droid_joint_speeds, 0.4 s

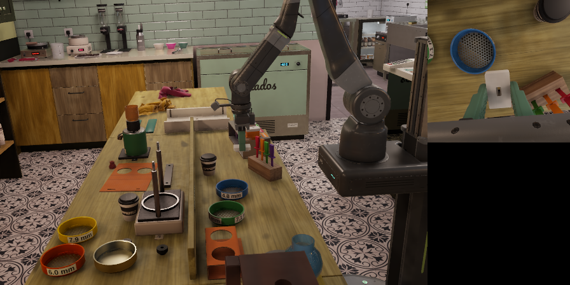R joints 4 35 106 0 39 -2, 447 -91 154, 0 0 -100, -4 -100 0, 33. Torso joints 530. Base. Camera 589 1260 657, -3 -94 -34, -100 5 -4

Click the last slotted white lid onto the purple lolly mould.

[0.58, 0.10, -0.27, 0.01, 0.14, -0.67, 0.77, 0.000, 0.000, 0.000, 0.000]
